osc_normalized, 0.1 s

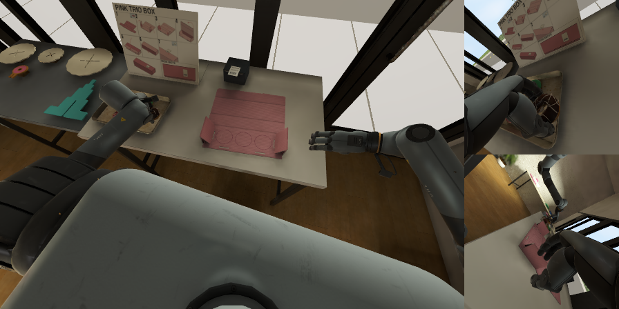R 477 -198 99, 30 37 -88, -26 92 29, 42, tips 16 18 123, 26 76 125, 6 76 124, -15 76 121. L 422 501 80, -1 0 -100, -76 -65 1, 53, tips 17 -11 124, 27 -81 125, 6 -81 125, -15 -75 121. Base. Head 19 64. Camera 108 21 612, 41 14 -90, 32 -95 0

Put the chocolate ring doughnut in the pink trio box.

[0.000, 0.000, 0.000, 0.000, 0.000, 0.000, 0.13, 0.000, 0.000, 0.000, 0.000, 0.000, 0.000, 0.000, 0.000, 0.000, 0.000, 0.000, 0.000, 0.020, -0.137, 0.016, -0.004, 0.010, -0.025, -0.10, 0.000, 0.000, 0.000, 0.000, 0.000, 0.000, 0.000, 0.000, 0.000, 0.000, 0.000, 0.000, 0.000, 0.000, 0.000, 0.000, 0.000]
